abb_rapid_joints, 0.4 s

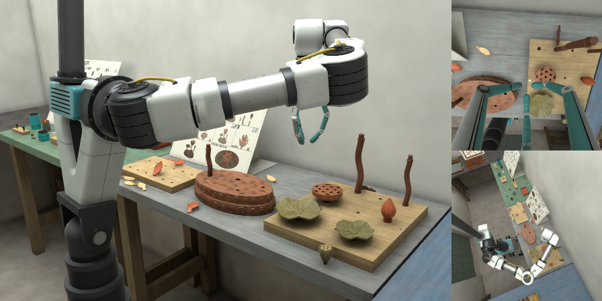R joints 109 44 -89 85 -83 100 -26, 594 -197 203, -1 -1 -100, -38 -92 1, 24, tips 0 -18 200, 15 9 199, -16 9 199. Torso joints 247. Base. Camera -327 -885 543, 63 71 -31, 74 -67 -4
MoveAbsJ [109.1,44.2,-89.0,85.0,-83.1,100.3,-25.9], vmax, fine, tool0;
g_MoveTo 23.5;
Set_thumb [0.0,-18.4,199.5];
Set_index [15.5,9.0,199.0];
Set_middle [-15.8,8.9,199.2];
Set_torso [246.6];
Set_base [0.0,0.0,0.0];

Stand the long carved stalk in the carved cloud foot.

MoveAbsJ [109.8,47.7,-90.6,68.1,-86.1,100.8,-45.2], vmax, fine, tool0;
Set_thumb [0.0,-18.3,199.6];
Set_index [14.7,8.3,198.9];
Set_middle [-15.2,8.8,199.2];
